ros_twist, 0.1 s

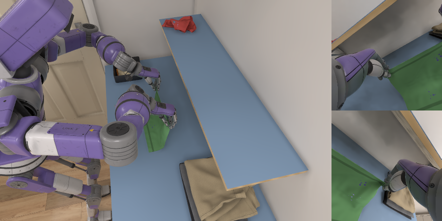R 541 -63 937, 13 -17 -98, 99 -8 14, 0, tips 13 39 125, 20 49 125, 4 47 126, -13 47 121. L 523 161 946, 13 -5 -99, -99 -6 -13, 0, tips 16 -44 125, 22 -56 127, 3 -49 126, -13 -47 122. Base. Camera 416 -625 1700, 13 64 -76, 97 -23 -3

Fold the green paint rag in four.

right_twist: {linear: {x: 0.060, y: 0.011, z: -0.061}, angular: {x: -0.04, y: -0.07, z: 0.09}}
right_gripper: {position: 0.000}
right_thumb: {thumb_x: 0.000, thumb_y: 0.000, thumb_z: 0.000}
right_index: {index_x: 0.000, index_y: 0.000, index_z: 0.000}
right_middle: {middle_x: 0.000, middle_y: 0.000, middle_z: 0.000}
right_ring: {ring_x: 0.000, ring_y: 0.000, ring_z: 0.000}
left_twist: {linear: {x: 0.049, y: 0.021, z: -0.071}, angular: {x: 0.08, y: -0.10, z: 0.00}}
left_gripper: {position: 0.000}
left_thumb: {thumb_x: 0.000, thumb_y: 0.000, thumb_z: 0.000}
left_index: {index_x: 0.000, index_y: 0.000, index_z: 0.000}
left_middle: {middle_x: 0.000, middle_y: 0.000, middle_z: 0.000}
left_ring: {ring_x: 0.000, ring_y: 0.000, ring_z: 0.000}
cmd_vel: {linear: {x: 0.000, y: 0.000}, angular: {z: 0.00}}
